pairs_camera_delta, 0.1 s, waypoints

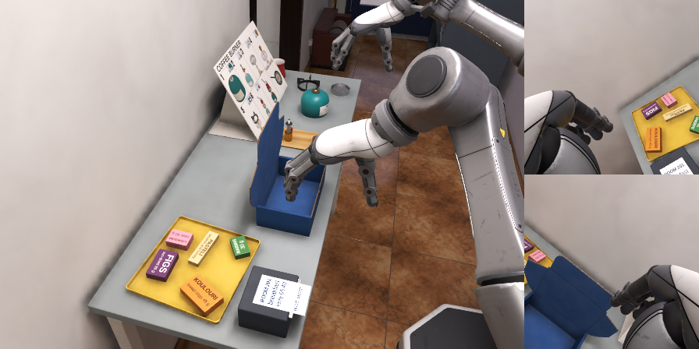R 236 -256 985, 0 75 66, -98 -14 17, 104, tips 9 -10 133, 25 112 135, 7 113 135, -11 113 131. L 112 25 660, 0 76 66, 98 14 -17, 104, tips 9 10 133, 25 -112 135, 7 -113 135, -11 -113 131. Base. Camera 875, 0 -76 -65

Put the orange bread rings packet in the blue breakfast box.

R: position x=-4 y=-2 z=+7 rotation rx=-0.3 ry=+0.1 rz=-0.1 | L: position x=-4 y=-3 z=+6 rotation rx=-0.3 ry=+0.1 rz=-0.1 | base forward=+36 left=-29 turn_left=-0.6
